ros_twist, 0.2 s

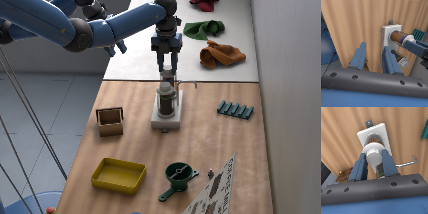R 589 58 947, 0 0 -100, 93 -37 0, 35. L 428 137 990, 41 -9 -91, 82 -41 41, 38. Base. Camera 387 -1448 1831, 9 82 -57, 99 -14 -4

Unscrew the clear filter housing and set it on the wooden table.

right_twist: {linear: {x: -0.004, y: -0.001, z: 0.003}, angular: {x: 0.00, y: 0.00, z: 2.22}}
right_gripper: {position: 0.024}
left_twist: {linear: {x: 0.000, y: 0.000, z: 0.000}, angular: {x: 0.00, y: 0.00, z: 0.00}}
left_gripper: {position: 0.038}
cmd_vel: {linear: {x: 0.000, y: 0.000}, angular: {z: 0.00}}
